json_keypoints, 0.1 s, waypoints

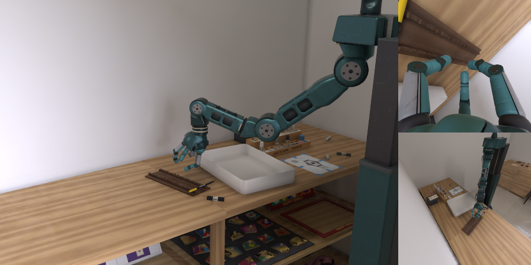R 571 348 105, 56 23 -80, 76 23 60, 31, tips 0 -39 153, 14 8 152, -14 8 153. Base. Camera -838 1275 747, 77 -56 -30, -58 -81 0
{"arm": {"points": [503.5, 319.8, 200.5, 551.1, 341.8, 89.6, 590.2, 353.3, 120.4], "thumb": [0.0, -39.2, 152.8], "index": [13.9, 8.0, 152.4], "middle": [-14.2, 8.2, 152.9]}, "base": [0.0, 0.0, 0.000]}

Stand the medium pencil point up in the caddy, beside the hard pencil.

{"arm": {"points": [499.0, 309.7, 200.5, 535.9, 338.9, 88.3, 572.3, 332.4, 106.0], "thumb": [0.0, -22.7, 152.7], "index": [14.2, 8.2, 152.3], "middle": [-14.2, 8.0, 152.9]}, "base": [-0.1, 0.0, -0.001]}
